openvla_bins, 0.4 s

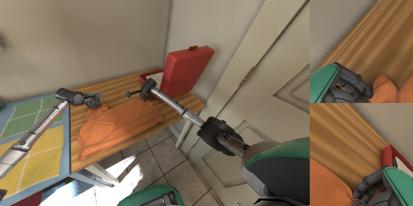R -68 -25 697, 7 63 78, -37 -71 60, 0, tips 18 42 122, 26 56 125, 5 58 125, -12 51 122, -27 53 110. L -351 26 622, -5 67 74, 19 74 -65, 0, tips 16 -47 122, 28 -52 124, 4 -54 125, -13 -49 122, -28 -51 110. Base. Head -17 38. Camera 1280, 4 -70 -72

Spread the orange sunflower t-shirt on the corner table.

129 125 123 136 125 129 0 126 116 136 128 135 132 128 131 130 128 128 128 128 128 128 132 121 112 132 124 124 1 128 128 128 128 128 128 128 128 128 128 128 128 128 128 128 128 128 128 128 128
